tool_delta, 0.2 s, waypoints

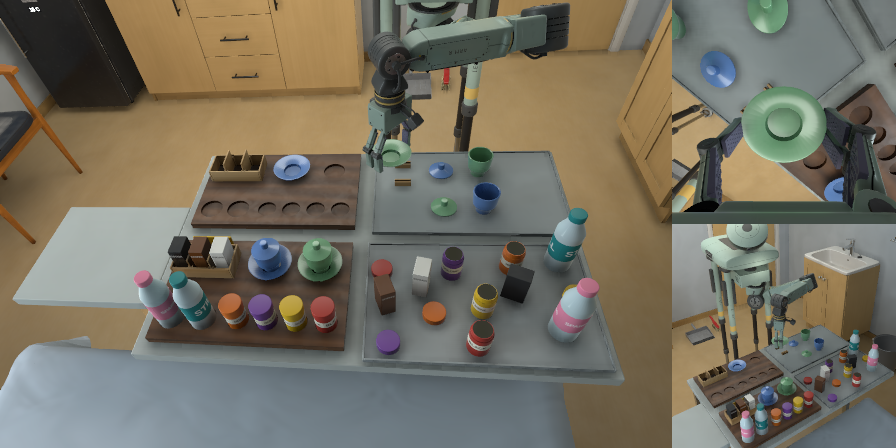R 59 694 805, 1 100 0, -75 1 -66, 92. Base. Camera 804, -8 76 65, 100 10 0

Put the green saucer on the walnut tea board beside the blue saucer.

R450527505499500499496 B500500500
